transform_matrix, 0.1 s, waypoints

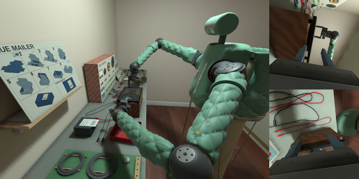R 670 -249 947, 0 -1 -100, -100 0 0, 88. L 671 99 964, -5 -100 -4, -5 -4 100, 50. Base. Camera 495 953 1443, 13 -91 -40, -99 -14 1
right matrix: -0.004 -1.000 0.002 0.670 -1.000 0.004 -0.006 -0.249 0.006 -0.003 -1.000 0.947; gripper: 0.088
left matrix: 0.997 -0.050 -0.054 0.671 -0.056 -0.039 -0.998 0.099 0.047 0.998 -0.042 0.964; gripper: 0.050
base: 0.000 0.000 0.000

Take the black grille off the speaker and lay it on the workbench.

right matrix: 0.000 -1.000 -0.003 0.670 -1.000 0.000 0.000 -0.250 0.000 0.003 -1.000 0.947
left matrix: 0.913 -0.324 -0.246 0.668 -0.328 -0.231 -0.916 0.094 0.240 0.917 -0.317 0.959
